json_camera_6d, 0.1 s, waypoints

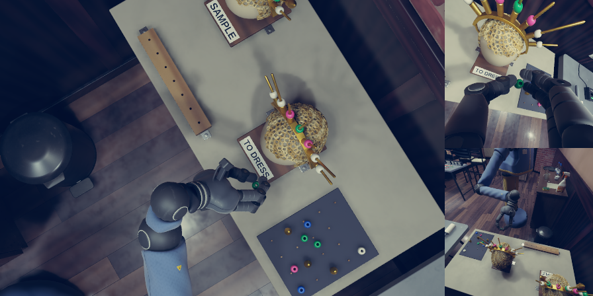R 74 80 1285, 67 -9 73, 61 63 -48, 8, tips 0 -15 176, 15 11 176, -15 19 179. Base. Camera 1520, -1 -9 -100
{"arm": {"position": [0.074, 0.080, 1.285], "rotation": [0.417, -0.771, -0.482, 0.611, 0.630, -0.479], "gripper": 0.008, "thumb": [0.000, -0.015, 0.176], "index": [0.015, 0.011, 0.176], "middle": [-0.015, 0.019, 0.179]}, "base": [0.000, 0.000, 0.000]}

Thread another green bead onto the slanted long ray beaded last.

{"arm": {"position": [0.059, 0.008, 1.262], "rotation": [0.334, -0.832, -0.442, 0.576, 0.552, -0.603], "gripper": 0.000, "thumb": [0.000, -0.011, 0.175], "index": [0.015, 0.013, 0.176], "middle": [-0.015, 0.010, 0.176]}, "base": [0.000, 0.000, 0.000]}
